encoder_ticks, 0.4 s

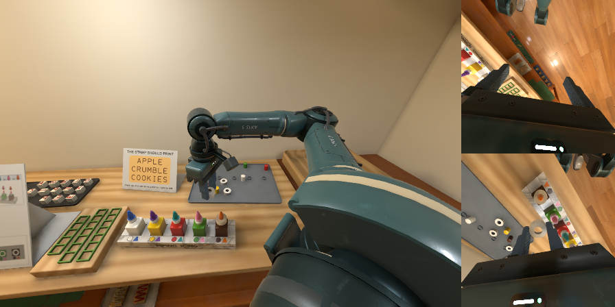R joints 99 68 -90 125 -82 96 -142, 360 -271 186, -1 -1 -100, -32 95 -1, 32. L joints 115 48 -86 126 -63 98 -99, 317 156 280, 0 0 -100, 0 100 0, 110. Torso joints 389. Base. Head -48 31. Camera 90 -67 519, 57 -63 -52, -74 -67 0
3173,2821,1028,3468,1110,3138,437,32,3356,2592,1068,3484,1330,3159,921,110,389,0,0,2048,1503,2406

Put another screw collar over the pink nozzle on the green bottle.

3149,2733,995,3474,1079,3080,416,0,3356,2592,1068,3484,1331,3159,921,110,388,0,0,2048,1503,2406
